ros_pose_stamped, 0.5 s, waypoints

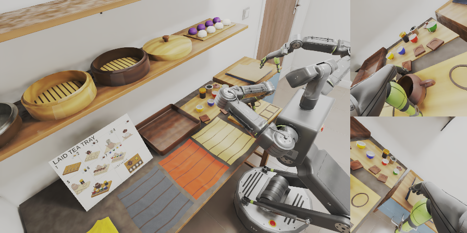R 334 -361 232, 0 0 -100, 100 0 0, 96, tips 15 -12 123, 21 106 124, 4 106 125, -13 107 122, -28 104 102. L 340 -87 66, -1 0 -100, -99 -17 1, 96, tips 15 12 123, 24 -106 124, 6 -106 126, -10 -40 66, -22 -39 59. Base. Camera -74 903 939, 56 -50 -66, -73 -67 -11
right_pose: {position: {x: 0.3338, y: -0.3609, z: 0.2315}, orientation: {x: -0.707, y: -0.707, z: -0.001, w: 0.001}}
right_gripper: {position: 0.0960}
right_thumb: {thumb_x: 0.0149, thumb_y: -0.0120, thumb_z: 0.1231}
right_index: {index_x: 0.0211, index_y: 0.1057, index_z: 0.1242}
right_middle: {middle_x: 0.0039, middle_y: 0.1063, middle_z: 0.1253}
right_ring: {ring_x: -0.0126, ring_y: 0.1067, ring_z: 0.1216}
right_little: {little_x: -0.0282, little_y: 0.1044, little_z: 0.1022}
left_pose: {position: {x: 0.3403, y: -0.0865, z: 0.0664}, orientation: {x: 0.765, y: -0.644, z: -0.004, w: 0.001}}
left_gripper: {position: 0.0960}
left_thumb: {thumb_x: 0.0150, thumb_y: 0.0123, thumb_z: 0.1230}
left_index: {index_x: 0.0236, index_y: -0.1058, index_z: 0.1241}
left_middle: {middle_x: 0.0058, middle_y: -0.1064, middle_z: 0.1256}
left_ring: {ring_x: -0.0100, ring_y: -0.0404, ring_z: 0.0656}
left_little: {little_x: -0.0216, little_y: -0.0391, little_z: 0.0590}
base: {forward: 0.0000, left: 0.0000, turn_left: 0.000}

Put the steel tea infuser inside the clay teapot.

right_pose: {position: {x: 0.3339, y: -0.3609, z: 0.2314}, orientation: {x: -0.707, y: -0.707, z: -0.001, w: 0.001}}
left_pose: {position: {x: 0.3429, y: -0.0781, z: 0.1211}, orientation: {x: 0.762, y: -0.648, z: -0.004, w: 0.000}}
left_thumb: {thumb_x: 0.0150, thumb_y: 0.0123, thumb_z: 0.1231}
left_index: {index_x: 0.0236, index_y: -0.1059, index_z: 0.1248}
left_middle: {middle_x: 0.0068, middle_y: -0.1064, middle_z: 0.1256}
left_ring: {ring_x: -0.0101, ring_y: -0.0406, ring_z: 0.0649}
left_little: {little_x: -0.0214, little_y: -0.0392, little_z: 0.0591}
